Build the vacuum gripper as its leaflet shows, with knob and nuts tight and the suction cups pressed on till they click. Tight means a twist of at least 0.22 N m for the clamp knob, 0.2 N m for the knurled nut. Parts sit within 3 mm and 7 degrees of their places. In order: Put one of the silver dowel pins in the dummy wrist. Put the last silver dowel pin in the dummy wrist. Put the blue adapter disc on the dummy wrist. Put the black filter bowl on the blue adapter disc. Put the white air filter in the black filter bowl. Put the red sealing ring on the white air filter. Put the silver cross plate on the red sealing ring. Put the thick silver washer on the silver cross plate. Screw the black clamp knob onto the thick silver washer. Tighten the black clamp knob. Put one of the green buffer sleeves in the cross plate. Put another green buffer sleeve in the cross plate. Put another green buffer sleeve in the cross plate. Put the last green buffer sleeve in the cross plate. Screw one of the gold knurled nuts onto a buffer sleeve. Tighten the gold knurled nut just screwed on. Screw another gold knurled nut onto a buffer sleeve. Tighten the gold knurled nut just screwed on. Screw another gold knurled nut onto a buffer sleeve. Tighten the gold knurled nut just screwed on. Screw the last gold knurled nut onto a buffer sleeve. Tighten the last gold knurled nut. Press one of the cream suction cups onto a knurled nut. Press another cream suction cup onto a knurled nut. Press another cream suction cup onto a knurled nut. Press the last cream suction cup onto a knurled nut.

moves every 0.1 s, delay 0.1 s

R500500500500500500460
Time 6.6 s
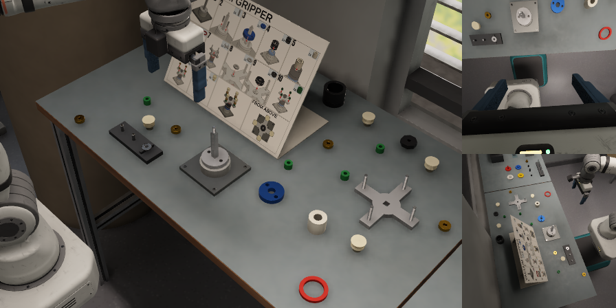C546 R476677466501600500573499431110e389626434

R497507505500503500460
R492517512500507500460
R487528521500511500500
R483536527500514500500
R481540529501516500500
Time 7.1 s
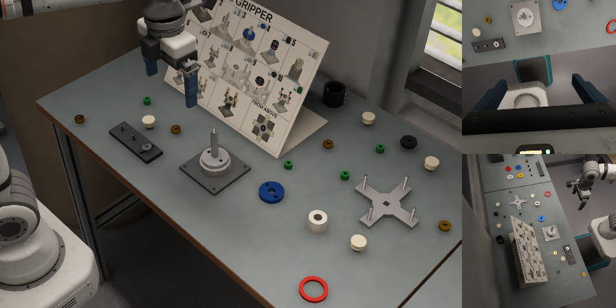C546 R472687473501600499562499421108e388626433

R480541530501517500460
R480541530500517501460
R481541530500517501460
R481541530501517500460
R481541530501517500460
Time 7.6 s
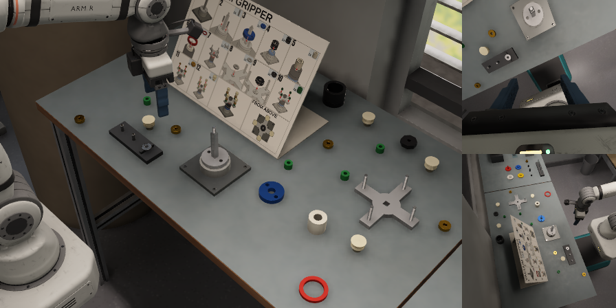C546 R463707488500600499538499407067e390626433

R481542530500517500463
R481542531500517500500
R481541531501517500500
R481541530501517500500
R481542530500517500500
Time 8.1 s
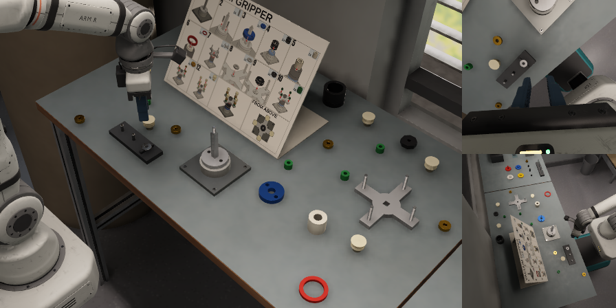C546 R452731505501600500505500400026e400626443

R481542530500517500500
R482541529501516500500
R484540527501514500500
R488535521501511500500
R492528513501507500500
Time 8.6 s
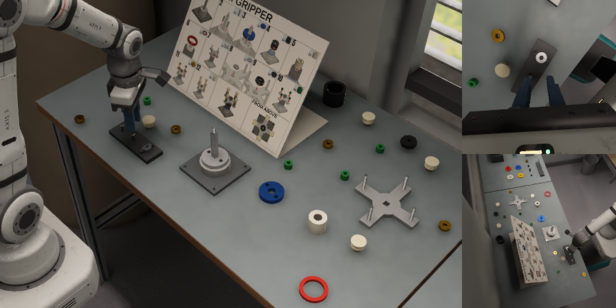C546 R443752519500600499479499402026e408630460

R496517505501504500500
hold
R500501501
hold
hold
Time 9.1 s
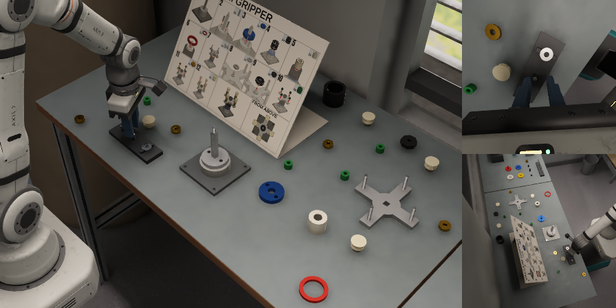C546 R442756520500600500475500403026e410631464

hold
R489496505500496500500
R476492511500492500500
R465490516500489500500
R463492517500488501500
R470499514500490501500
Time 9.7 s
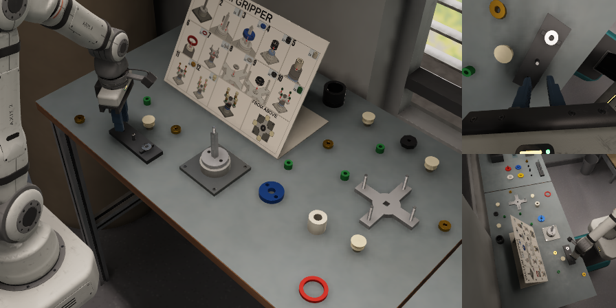C546 R431753525501600500487500401026e405630463

R480506509500493501500
R491506504
R497503502500499500500
hold
hold
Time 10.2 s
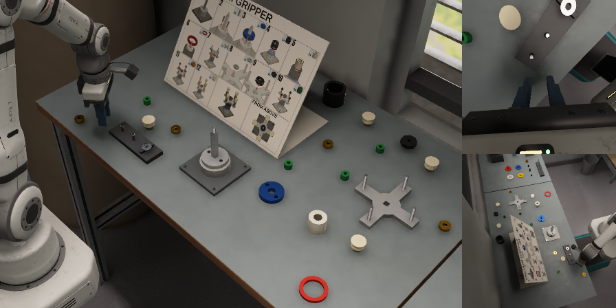C546 R424755529500600500496500400026e404631466

R512499496500504500500
R525498491500508500500
R535498488500510500500
R536501487500511500500
R529506490500509500500
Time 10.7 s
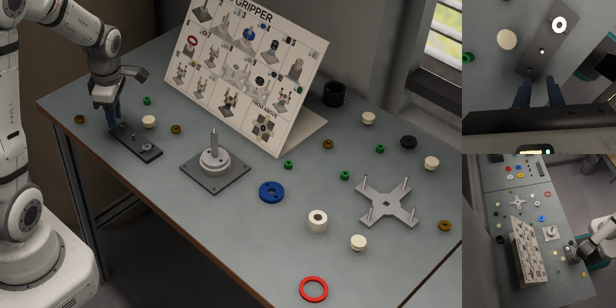C546 R432754526500600500486500401026e406631464

R519509493500506500500
R509507497
hold
hold
hold
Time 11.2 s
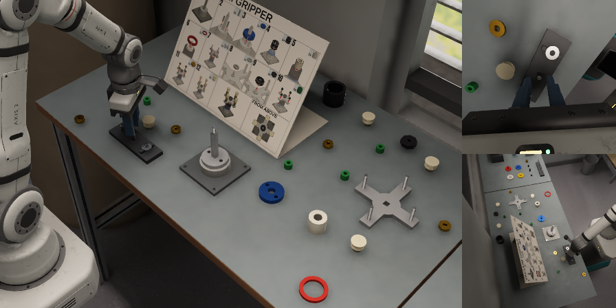C546 R441757523500600500477500403026e410632466

R499506500
R499512499
R499515499
R500513499
hold
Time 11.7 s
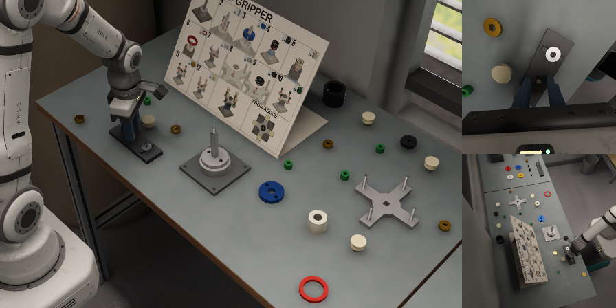C546 R441762522500600500477500403026e412634469

R500502500
hold
R500500500500500500475
hold
hold
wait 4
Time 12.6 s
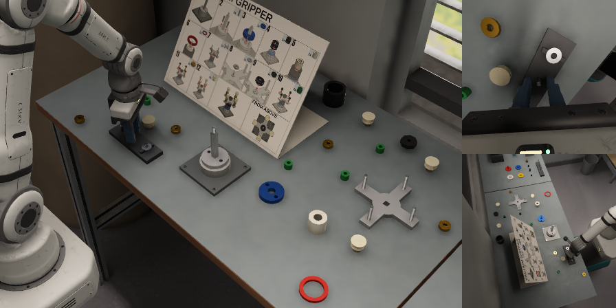C546 R441763522500600500477500403025e412634470

hold
hold
hold
hold
hold
R500489500
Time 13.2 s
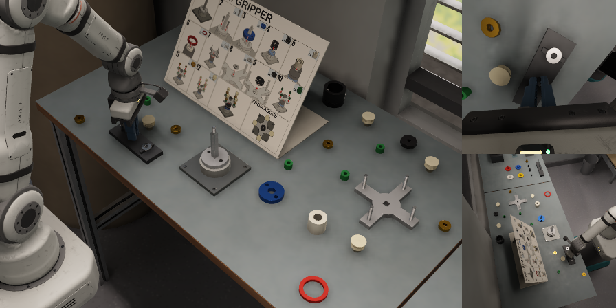C546 R441763522500600500477500403007e412634470

R502478499500501500500
R513469495500505500500
R527467490500510500500
R539468487500514500500
R544471484500516500500
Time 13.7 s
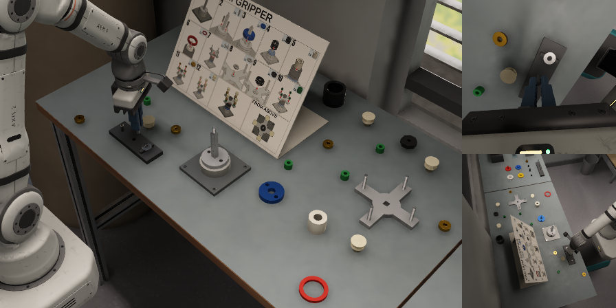C546 R449750520500600500468500405007e411630460

R547473483499517499500
R549473483499517499500
R549473483499517499500
R547475483500517500500
R542484484500516500500
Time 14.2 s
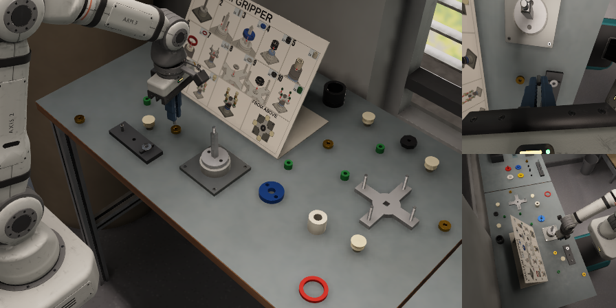C546 R471737512500600500443500418007e415630456

R536495487500513500500
R522511492499507499500
R509523496
R502530497
R502530497
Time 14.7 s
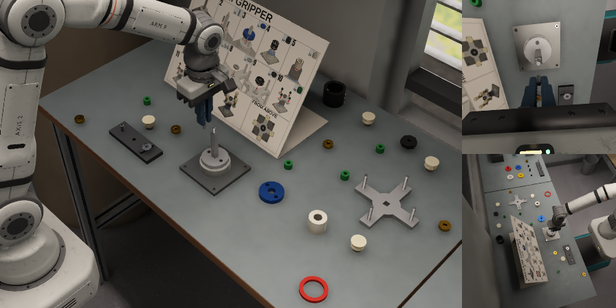C546 R486737506500600500429500429007e422632457

R502526498
R501521499
R501512499
R500505499
hold
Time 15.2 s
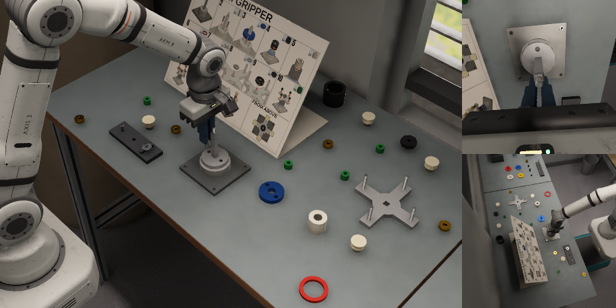C546 R487749505500600500429500429007e428635461

hold
R502500497
R505502494
R504506495
R502508498
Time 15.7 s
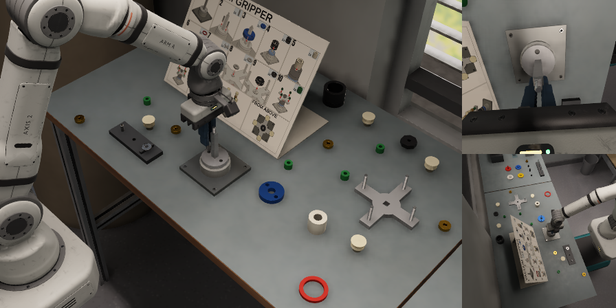C546 R488750504500600500429500429007e429635461

R500506499
hold
hold
hold
R500503500
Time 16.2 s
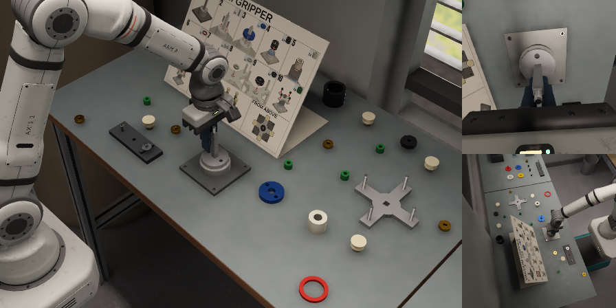C546 R488752503500600500429500429007e429636461

R500506500
R500505500
R500502500
hold
hold
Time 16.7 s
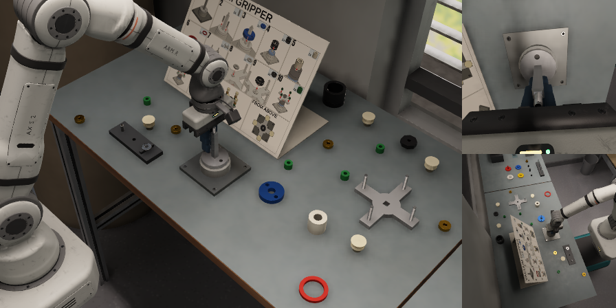C546 R488754503500600500429500429007e430636462

R500501500500501500515
hold
hold
hold
hold
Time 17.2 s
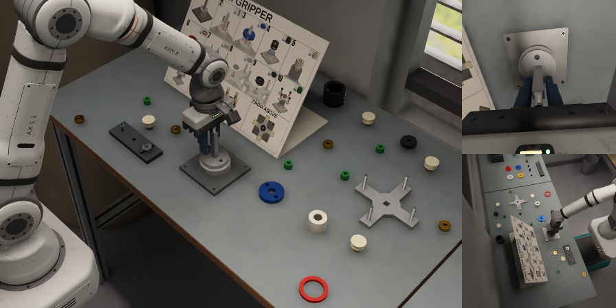C546 R488754503500600500429500430022e430636462

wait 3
R500486500
R500472500
R500465500
R500466500
R500466501
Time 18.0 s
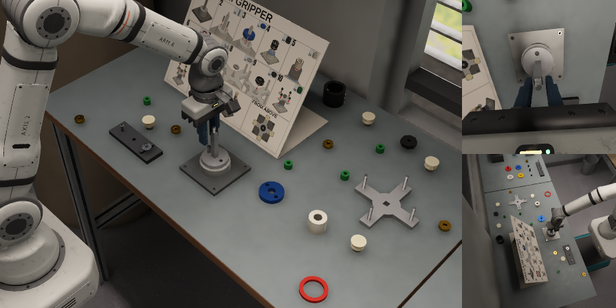C546 R488743503500600500429500430022e424633458

R499467501500498500504
R493475503500493500500
R487486506500487501500
R483497508500483501500
R482504509500481500500
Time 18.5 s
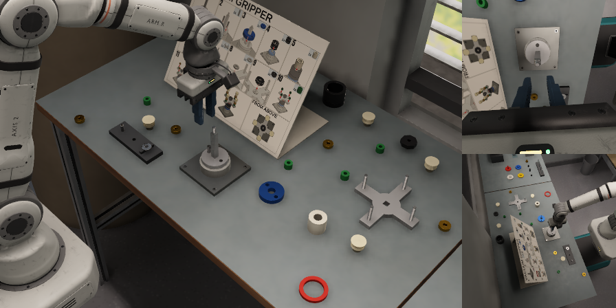C546 R485731505500600500438500421026e418631455

R482508509500481500500
R481508509500481500500
R482508509500481500500
R482507509501481500500
R481508509501481501500
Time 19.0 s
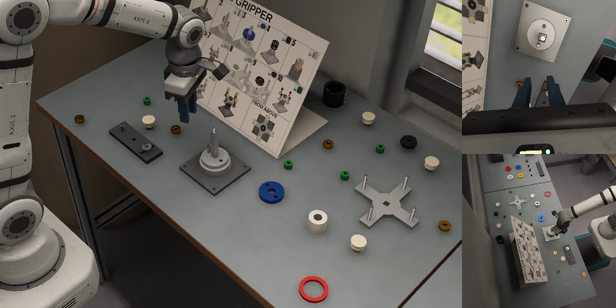C546 R476734509501600500466500406026e416630455

R481508509500481501500
R481508508500481500500
R482508509500481500500
R482507509500481500500
R482507509500481500500
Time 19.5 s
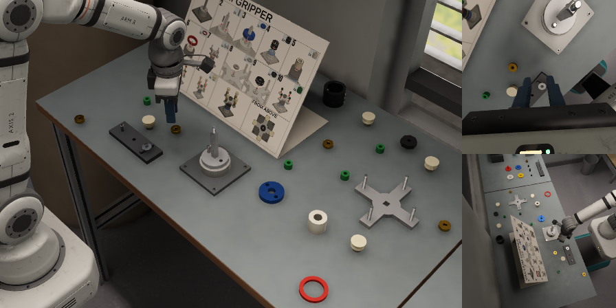C546 R466739514500600500500500400026e413630457

R482507509501481500500
R481508508501481501500
R482508508500481501500
R482508509500481500500
R482508509500481500500
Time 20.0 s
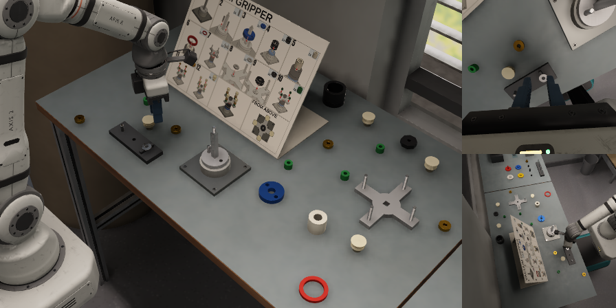C546 R457743519500600500534500406026e411630459

R481508509500481500500
R482507509500481500500
R481507509500481500500
R481508508500481501500
R482508509500481501500
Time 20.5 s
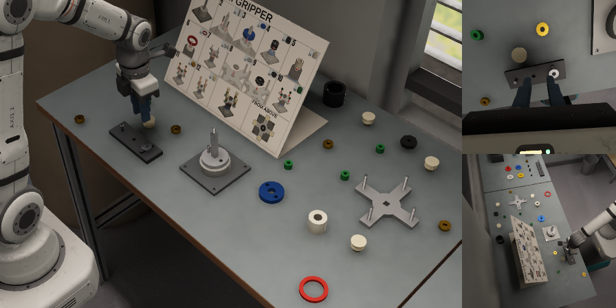C546 R446747524501600500567499425026e409631462

R482508509501481500500
R482508509501481500500
R482508508500482500500
R484510508500483500500
R488514506500487501500
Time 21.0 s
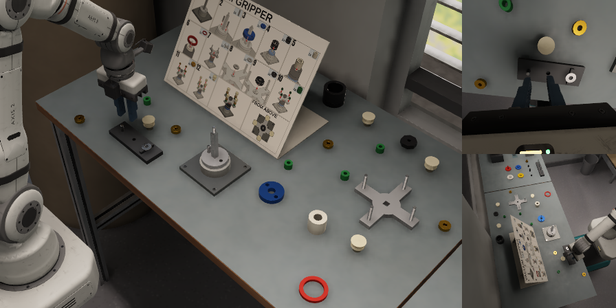C546 R437752528501600500588499452026e407632466

R492515503500492501500
R497510501
R499504500500499500500
hold
hold
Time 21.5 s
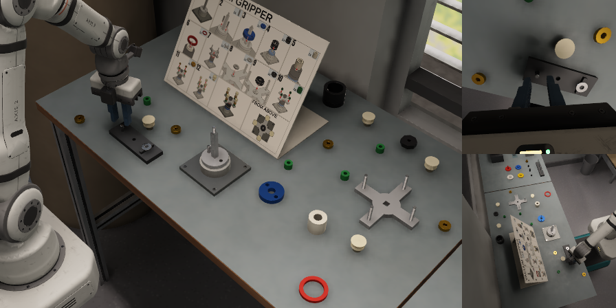C546 R434757530500600500592500461026e408633469

R499505502
R498511503
R498514502
R499513501
hold
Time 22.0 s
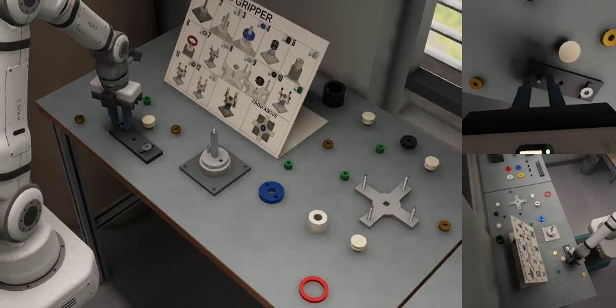C546 R433762531500600500592500461026e409635473

R500503500
hold
R500500500500500500474
hold
hold
hold
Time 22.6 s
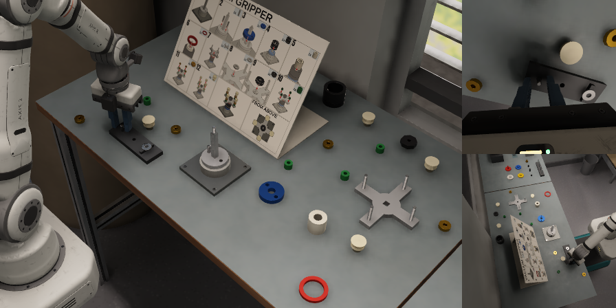C546 R433763531500600500592500461026e410635474

hold
hold
hold
hold
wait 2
R500489500
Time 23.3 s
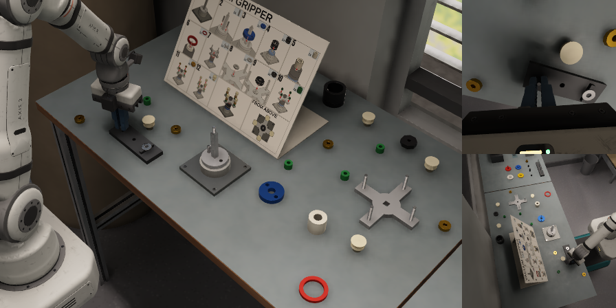C546 R433763531500600500592500461007e410635474

R502478499500499500500
R511469493501495500500
R522468487500489500500
R532470482500485500500
R537473479500483500500
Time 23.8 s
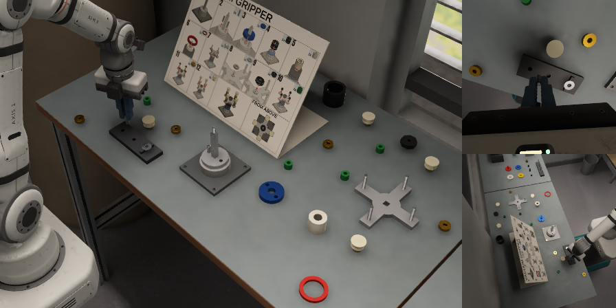C546 R441749526500600500597500474007e408631463

R539475478500482500500
R539476478500481500500
R538476478500481499500
R539475478500482499500
R539475478499482499500
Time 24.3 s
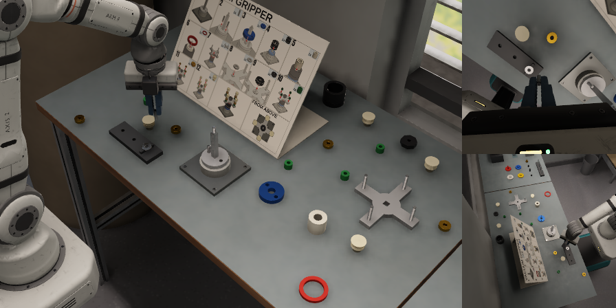C546 R461735515500600501600500507007e410629454

R539476478499481500500
R539476478500481500500
R539476478500482500500
R539478478500482499500
R539483479500481499500
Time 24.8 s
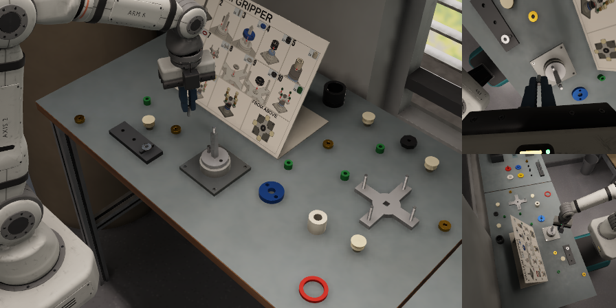C546 R482723503500600501592500539007e414629451

R537497479500482499500
R534512480500484500500
R524526486500489500500
R512534493500494500500
R502535499
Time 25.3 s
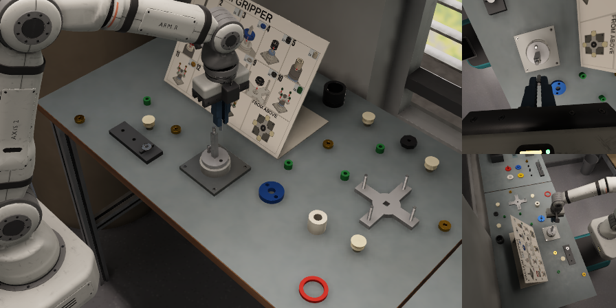C546 R496728495499600501580500560007e422631452

R498533502
R498531503500500499500
R498531503
R497528502
R498523502500500500500
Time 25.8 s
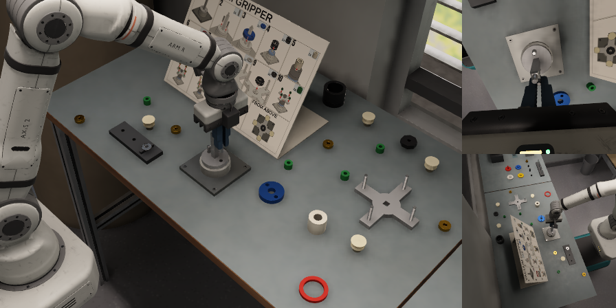C546 R495747496500600500580500561007e430635457

R498513501
hold
R500500500
hold
hold
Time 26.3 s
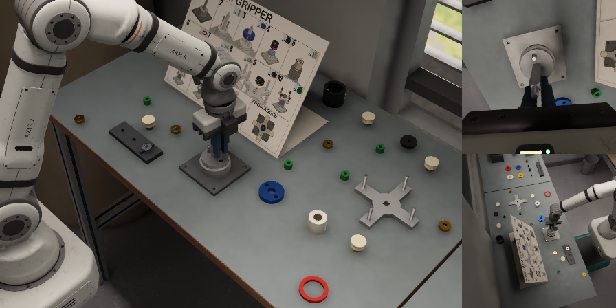C546 R495750496500600500579500561007e431636458

R500500500
R501502500
R501504500
R500506500
hold
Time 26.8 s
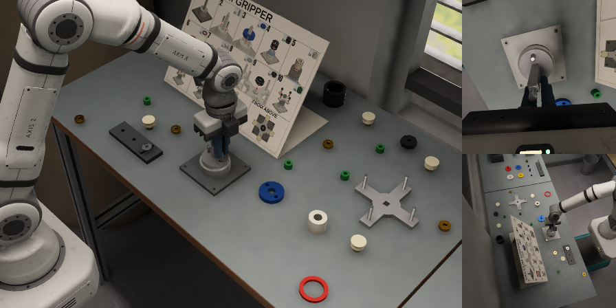C546 R495751497500600501580499561006e432636459

R499504499
hold
hold
R500503500
R500501500
hold
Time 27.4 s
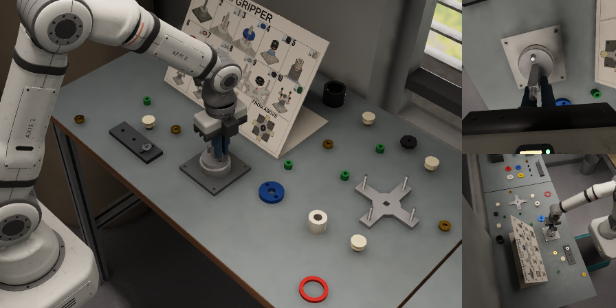C546 R495751497500600501580499561006e432636459

R499501500
hold
R498501500
R499501499
hold
hold
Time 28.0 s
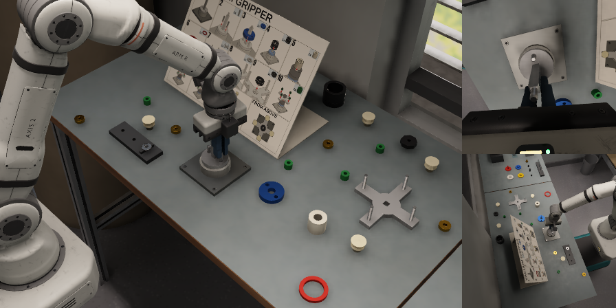C546 R495752496500600500579500561006e432636459

R501500499
hold
R501500500
R501500501
hold
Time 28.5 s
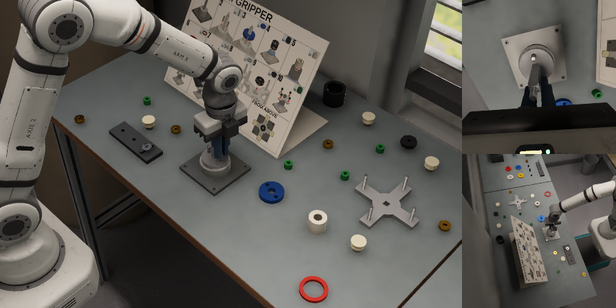C546 R495752496500600500580500561006e432636459

R500501501
R500503501
hold
R500501500
hold
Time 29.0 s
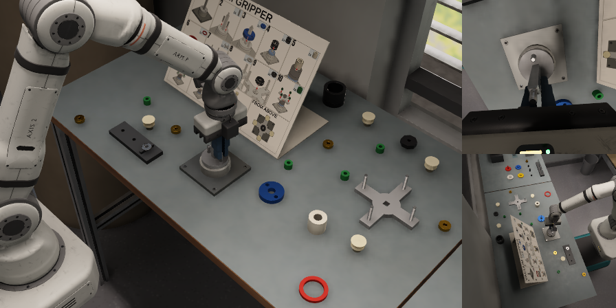C546 R495752496500600500579500561006e433637459

hold
R500503500
R500506500
R500506500
hold
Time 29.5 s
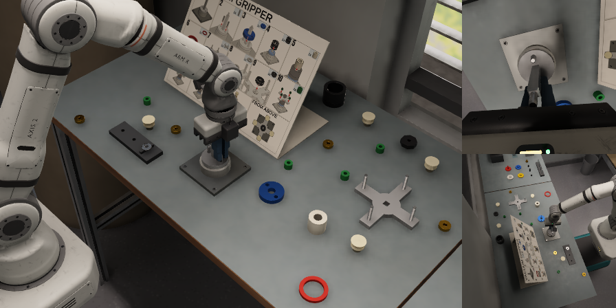C546 R495754496500600500580500561006e433637459

hold
R500502500500500500516
hold
hold
hold
hold
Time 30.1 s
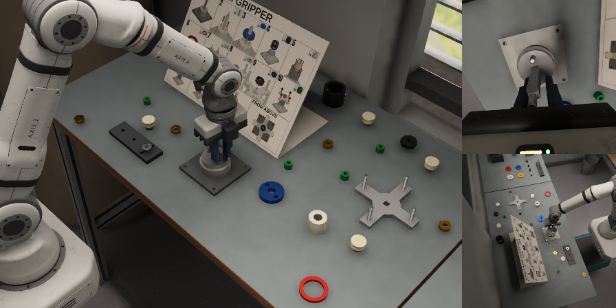C546 R495754496500600500580500561022e433637459

hold
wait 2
R500486500
R500472500
R500465500
R500466500
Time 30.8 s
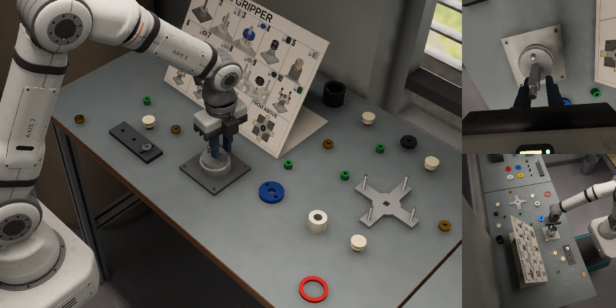C546 R495747496500600500580499561022e429635457

R500466500
R502468499499500500540
R514486493496503498540
R527507487492505495540
R534524483490506493540
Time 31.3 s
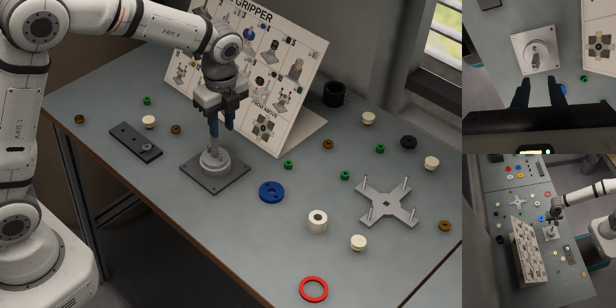C546 R499734494502600497581500558039e428634455

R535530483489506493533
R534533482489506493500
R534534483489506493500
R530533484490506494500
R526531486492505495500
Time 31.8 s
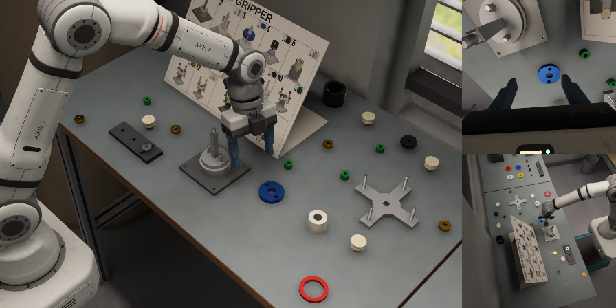C546 R516750486512597477587500549076e443643463

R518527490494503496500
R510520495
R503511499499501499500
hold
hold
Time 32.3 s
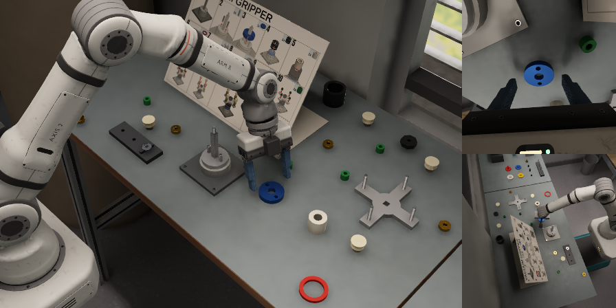C546 R523761482515594470589500545076e450648466

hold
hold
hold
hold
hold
